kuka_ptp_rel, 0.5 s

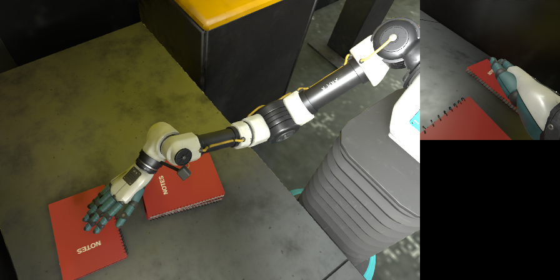R joints 41 15 67 36 -53 -17, 701 -298 915, 33 21 -92, 93 12 36, 30, tips 55 104 75, 27 143 96, 4 153 102, -18 145 98, -40 121 88. Torso joints 358. Camera 723 51 1730, -34 -44 -83, -82 56 4

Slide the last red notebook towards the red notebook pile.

PTP_REL {A1 6.04, A2 -3.90, A3 -9.65, A4 -13.54, A5 -2.07, A6 9.39}
GRIP(29.9)
